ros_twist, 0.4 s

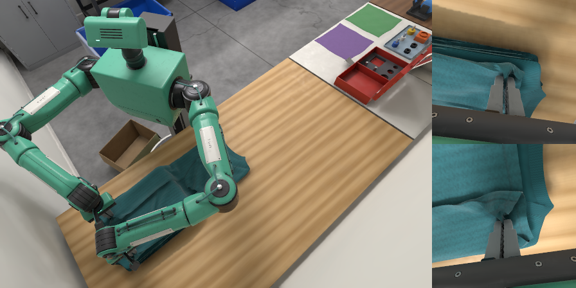R 564 38 902, 1 0 -100, 87 -49 1, 2. L 653 199 903, 0 -1 -100, 86 -50 0, 4. Base. Camera 652 604 1900, -46 -24 -86, -36 93 -7

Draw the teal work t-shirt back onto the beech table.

right_twist: {linear: {x: 0.002, y: -0.002, z: -0.002}, angular: {x: 0.00, y: 0.00, z: 0.00}}
right_gripper: {position: 0.000}
left_twist: {linear: {x: 0.000, y: 0.001, z: -0.001}, angular: {x: 0.00, y: 0.00, z: 0.00}}
left_gripper: {position: 0.006}
cmd_vel: {linear: {x: 0.000, y: 0.000}, angular: {z: 0.000}}
